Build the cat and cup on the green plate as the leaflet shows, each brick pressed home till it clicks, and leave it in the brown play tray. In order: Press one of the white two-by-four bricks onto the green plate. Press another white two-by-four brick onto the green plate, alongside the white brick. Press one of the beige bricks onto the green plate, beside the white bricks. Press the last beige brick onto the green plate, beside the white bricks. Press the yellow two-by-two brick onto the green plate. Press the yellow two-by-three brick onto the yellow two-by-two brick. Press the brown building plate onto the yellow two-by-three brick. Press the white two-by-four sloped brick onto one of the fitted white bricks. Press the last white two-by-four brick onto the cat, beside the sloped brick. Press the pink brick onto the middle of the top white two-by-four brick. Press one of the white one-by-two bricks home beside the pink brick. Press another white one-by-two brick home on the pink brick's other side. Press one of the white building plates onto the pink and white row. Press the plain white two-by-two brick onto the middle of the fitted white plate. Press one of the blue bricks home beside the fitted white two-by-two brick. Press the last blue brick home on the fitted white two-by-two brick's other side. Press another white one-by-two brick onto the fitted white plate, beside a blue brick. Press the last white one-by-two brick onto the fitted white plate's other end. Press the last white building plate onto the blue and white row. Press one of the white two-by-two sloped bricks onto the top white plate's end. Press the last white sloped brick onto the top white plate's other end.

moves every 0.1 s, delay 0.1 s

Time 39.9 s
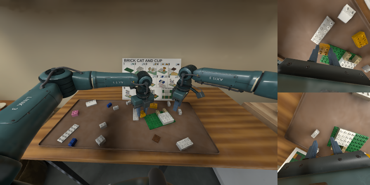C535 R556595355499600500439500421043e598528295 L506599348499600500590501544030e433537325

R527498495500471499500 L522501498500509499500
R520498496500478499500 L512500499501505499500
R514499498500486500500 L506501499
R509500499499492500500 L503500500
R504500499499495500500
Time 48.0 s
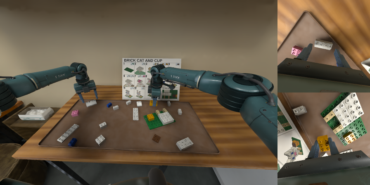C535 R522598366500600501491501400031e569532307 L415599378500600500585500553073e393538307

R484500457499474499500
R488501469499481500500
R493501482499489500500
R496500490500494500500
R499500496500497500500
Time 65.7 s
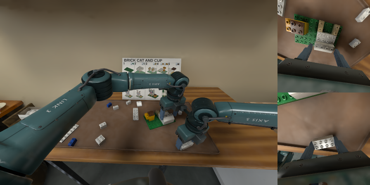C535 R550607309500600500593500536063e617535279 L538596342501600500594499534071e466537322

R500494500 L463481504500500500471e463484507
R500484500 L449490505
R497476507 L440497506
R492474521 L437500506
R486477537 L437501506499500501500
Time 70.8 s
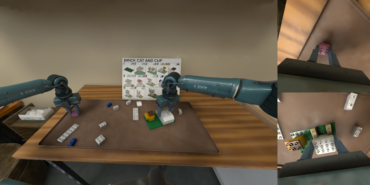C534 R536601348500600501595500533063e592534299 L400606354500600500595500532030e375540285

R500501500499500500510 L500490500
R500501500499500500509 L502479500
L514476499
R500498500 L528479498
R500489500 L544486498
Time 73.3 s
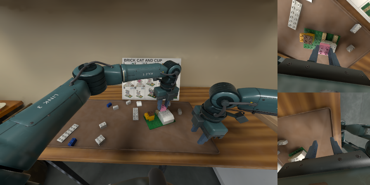C534 R560594309500600500498500400043e622526270 L532589349500600499595501532030e461532323

R502500497500506500500 L509502501
L504501501
hold
R500500500
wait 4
L500504499500499499500
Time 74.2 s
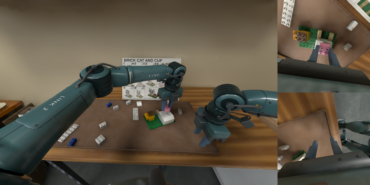C534 R561594308500600500491500400043e624527267 L536590349500600499595500532030e467533321

L500508498500498498500
L499508498
L499507500
L500506500
L500505500
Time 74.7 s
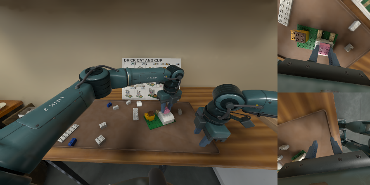C534 R561594308500600500491500400043e624527267 L536593349502600500594499534030e465535322

L500503500
hold
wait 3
L500506500
L500510500
L500510500
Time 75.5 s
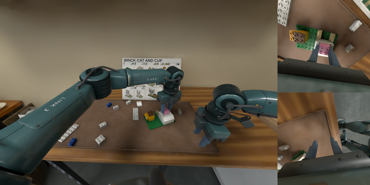C534 R561594308500600500491500400043e624527268 L536595349502600500594498534030e466535322

hold
L500505500
L500502500
L500501500
R500500500
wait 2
L500501500500500500510
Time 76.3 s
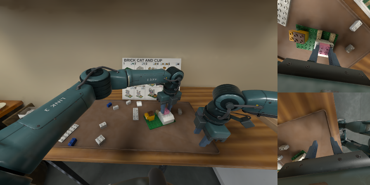C534 R561594308500600500491500400043e624527267 L536595349502600500594498534030e466536322

L500501500500500500509
hold
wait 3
L500498500
L500490500
L498481500
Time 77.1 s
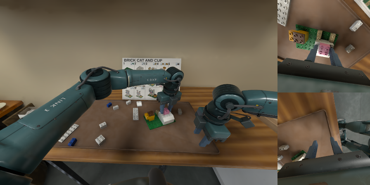C535 R561594308500600500491500400043e624527267 L536595349502600500594498534039e465536322

L487478503500499500500
L474482507500498500503
L458492512500497500500
L448502514500496501500
L443509515499496501500
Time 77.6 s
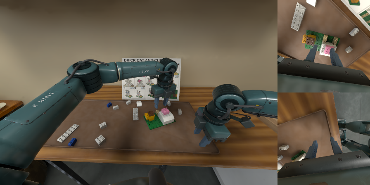C534 R561594308500600500491500400043e624527267 L525586352502600500593498537042e455531324

L443512515499496500500
L443512515500496500500
L443512515500496501500
L444511515500496501500
L444512516499496501500
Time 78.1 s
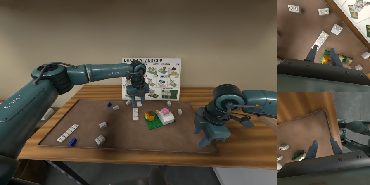C534 R561594308500600500491500400043e624527267 L494592360501600500590499544042e428533324

L444512515499496500500
L446511514500497500500
L457508512500497501500
L471506509e486499493
L482504505500499500500
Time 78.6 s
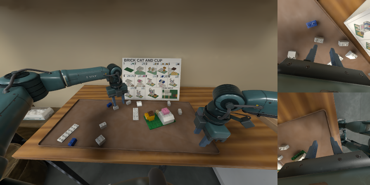C534 R561594308500600500491500400043e624527267 L466598367500600500587500550042e410537318

L490502503
L495501501
hold
hold
hold
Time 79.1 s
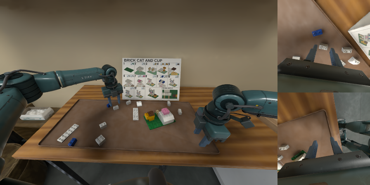C535 R561594308500600500491500400043e624527267 L460599368500600500586500550042e407537316

hold
L500507500
L500514500
L499516500
L500513500
L500509500
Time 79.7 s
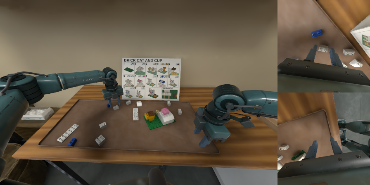C535 R561594308500600500491500400043e624527267 L460604368500600500586500550042e407539316

L500505500500499500460
L500502500500499500460
L500501500500500500461
hold
L500499500
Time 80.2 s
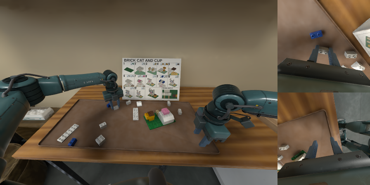C534 R561594308500600500491500400043e624527267 L460606368500600500586500551031e407540316

L500490500
L502480499500501500500
L512475497500507501500
L524477495500515501500
L538482492500523500500
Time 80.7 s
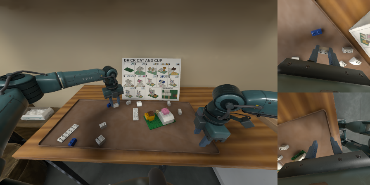C534 R561594308500600500491500400043e624527267 L462599368500600500588500547030e408537317

L548487490500530500500
L553490489500533500500
L555490489500533500500
L554490489500532500500
L554490488500533500500
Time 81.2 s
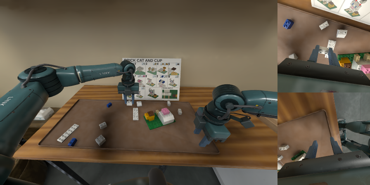C535 R561594308500600500491500400043e624527267 L487592363500600500600500495030e424534323

L553491488499533500500e545492504
L554490489499533500500e547493501
L554490490500533500500
L554491489500533500500
L555495489500533499500
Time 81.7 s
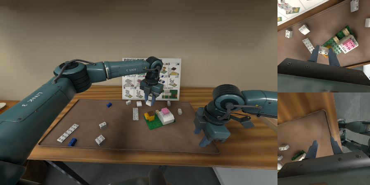C534 R561594308500600500491500400043e624527267 L517586357499600500578500438030e450531325

L552500489500532499500
L540504491500525500500
L528504494501517500500
L516504498501510499500
L508504500500505499500
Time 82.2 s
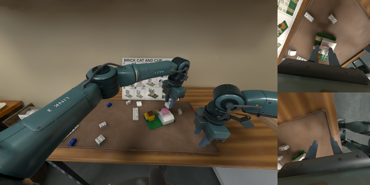C534 R561594308500600500491500400043e623527267 L541586352499600500539500408030e474533319

L503503500
hold
hold
hold
hold
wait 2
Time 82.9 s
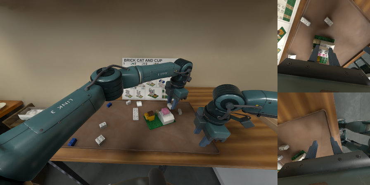C535 R561594308500600500491500400043e624527267 L543587352500600500535500406030e476533318

L500504500499501501500
L501508500
L500513499
L498515499
L498512500
L500507500
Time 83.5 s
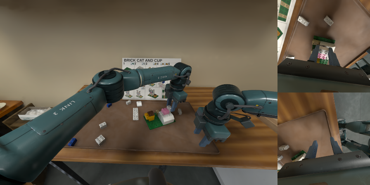C534 R561594308500600500491500400043e624527267 L543592352499600499534499406030e476536318

L501503500
hold
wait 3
L500501499
L500501498
hold
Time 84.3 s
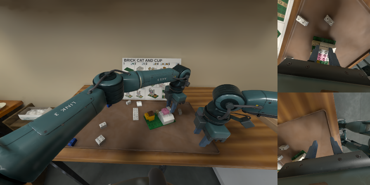C534 R561594308500600500491500400043e624527267 L543594352499600499534499406030e476537318

L500501499
L500504500
L500507500
L500507500
hold
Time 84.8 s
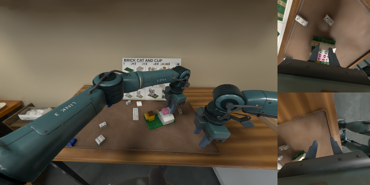C534 R561594308500600500491500400043e624527268 L543595351499600499534500406030e476538318

L500503500
L500501500
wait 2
L500501500500500500510
L500501500500500500509
L500500501
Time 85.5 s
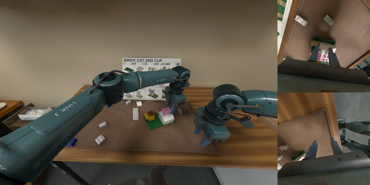C534 R561594308500600500491500400043e624527267 L543595351499600499534500406033e476537318

hold
hold
hold
L500494500
L500484500
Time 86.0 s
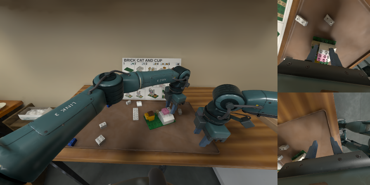C535 R561594308500600500491500400043e624527267 L542595351499600499534499406039e476537318

L492479498500498500500
L478481495500496501500
L462487493500493500503
L448496490499490500500
R499498507 L440502488499488500500
